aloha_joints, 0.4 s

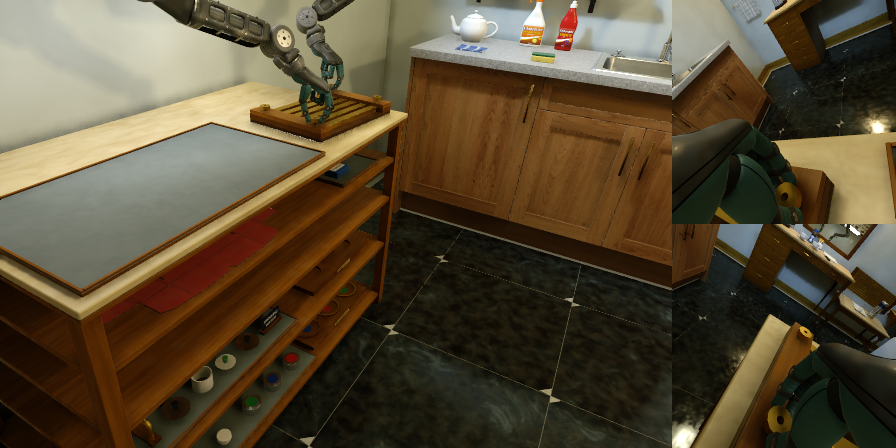R joints 55 35 -108 95 83 -81 -132, 267 -179 885, 2 0 -100, -96 -29 -2, 22, tips 14 26 125, 24 64 125, 7 63 125, -10 42 56. L joints 9 51 -99 122 26 -38 -39, -18 82 884, 0 0 -100, 49 87 0, 21, tips 16 -28 124, 24 -63 125, 6 -65 125, -10 -42 56. Torso joints 580. Base. Camera -1090 826 1295, 68 -53 -50, -59 -80 5
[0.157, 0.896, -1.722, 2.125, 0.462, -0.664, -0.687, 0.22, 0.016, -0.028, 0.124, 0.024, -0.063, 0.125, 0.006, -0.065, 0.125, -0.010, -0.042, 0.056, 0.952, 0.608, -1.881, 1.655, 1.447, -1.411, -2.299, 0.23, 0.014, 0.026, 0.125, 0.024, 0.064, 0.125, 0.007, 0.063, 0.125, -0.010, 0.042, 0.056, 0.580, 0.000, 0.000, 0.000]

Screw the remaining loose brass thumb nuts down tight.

[0.523, 0.574, -1.988, 2.014, 0.944, -1.099, -1.385, 0.07, 0.015, -0.042, 0.120, 0.023, -0.057, 0.124, 0.006, -0.059, 0.123, -0.010, -0.042, 0.056, 0.819, 0.846, -1.712, 1.710, 1.628, -1.037, -1.829, 0.07, 0.017, 0.041, 0.120, 0.022, 0.058, 0.123, 0.006, 0.058, 0.123, -0.010, 0.043, 0.056, 0.580, 0.000, 0.000, 0.000]
